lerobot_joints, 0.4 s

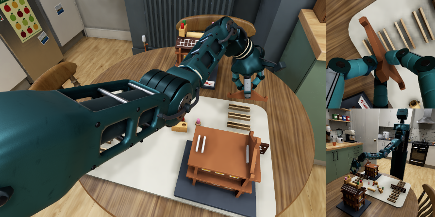R joints 24 53 47 -42 -65 -135, 609 -352 144, -3 -26 -97, -40 89 -22, 2, tips 0 -6 149, 13 8 151, -5 3 150. Torso joints 634. Base. Camera 100 -176 588, 66 15 -74, 17 -98 -5
{"j1.pos": 24.4, "j2.pos": 53.1, "j3.pos": 46.7, "j4.pos": -41.6, "j5.pos": -65.0, "j6.pos": -134.8, "grip.pos": 1, "thumb_x.pos": 0.0, "thumb_y.pos": -5.8, "thumb_z.pos": 149.1, "index_x.pos": 13.1, "index_y.pos": 7.6, "index_z.pos": 151.0, "middle_x.pos": -5.4, "middle_y.pos": 3.1, "middle_z.pos": 150.5, "t1.pos": 634.0, "forward.pos": 0.0, "left.pos": 0.0, "turn_left.pos": 0.0}

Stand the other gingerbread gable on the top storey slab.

{"j1.pos": 24.4, "j2.pos": 53.1, "j3.pos": 46.0, "j4.pos": -41.7, "j5.pos": -64.7, "j6.pos": -134.5, "grip.pos": 25, "thumb_x.pos": 0.0, "thumb_y.pos": 19.8, "thumb_z.pos": 129.0, "index_x.pos": -23.7, "index_y.pos": -13.7, "index_z.pos": 117.1, "middle_x.pos": 28.8, "middle_y.pos": -16.7, "middle_z.pos": 114.7, "t1.pos": 667.8, "forward.pos": 0.1, "left.pos": 0.0, "turn_left.pos": 0.0}
